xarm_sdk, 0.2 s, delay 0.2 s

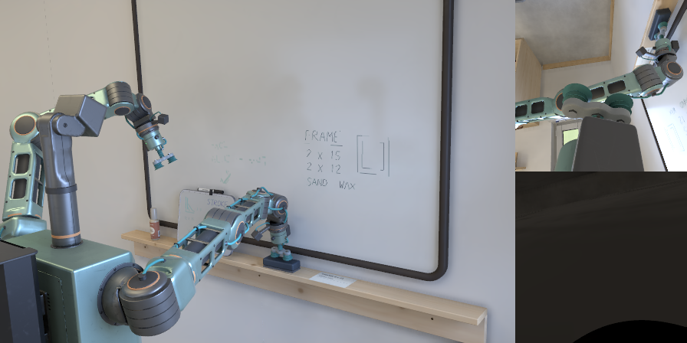R 775 -51 1010, 24 7 -97, 5 -100 -5, 40. L 494 156 1340, 19 -37 -91, 93 -23 29, 40. Camera -584 -1061 1592, 77 62 -17, 62 -78 -4
right.set_servo_cartesian([774.8, -50.7, 1009.8, -176.8, -14.1, 2.2])
right.set_gripper_position(850)
left.set_servo_cartesian([493.8, 156.2, 1339.6, 162.3, 17.3, 70.4])
left.set_gripper_position(850)

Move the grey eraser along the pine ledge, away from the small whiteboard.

right.set_servo_cartesian([779.0, -50.2, 992.9, -176.8, -14.0, 2.2])
right.set_gripper_position(0)
left.set_servo_cartesian([492.9, 155.8, 1340.0, 162.3, 17.3, 70.4])
